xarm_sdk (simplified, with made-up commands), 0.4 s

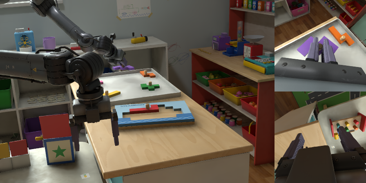R 590 -155 96, 1 5 -100, -83 -56 -3, 94. L 208 704 88, 2 81 -59, 100 -3 0, 14. Base. Camera 1104 -900 522, -43 85 -31, 90 44 -5
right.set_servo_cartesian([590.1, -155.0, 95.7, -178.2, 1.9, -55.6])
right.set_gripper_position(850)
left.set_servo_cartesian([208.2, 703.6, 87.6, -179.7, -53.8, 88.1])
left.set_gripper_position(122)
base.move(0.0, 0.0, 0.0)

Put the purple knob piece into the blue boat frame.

right.set_servo_cartesian([590.3, -155.3, 95.5, -178.2, 1.9, -55.6])
left.set_servo_cartesian([257.9, 654.4, 92.2, -179.7, -53.8, 74.9])
left.set_gripper_position(0)
